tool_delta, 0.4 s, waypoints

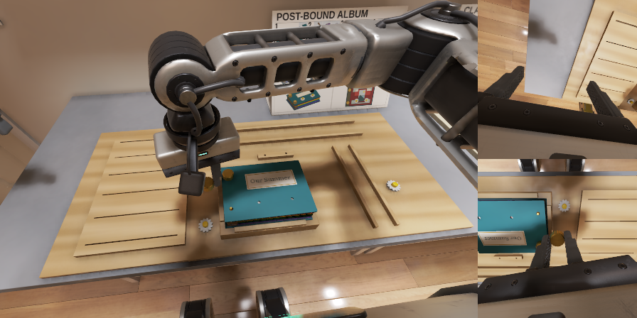R -58 317 197, 0 100 1, -94 0 -33, 24. L -480 249 262, 0 100 0, 99 0 11, 110. Base. Head -7 52. Camera 464, 0 79 62, 100 0 0

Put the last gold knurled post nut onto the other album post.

R517488512500500425476 L500500500 B500500500
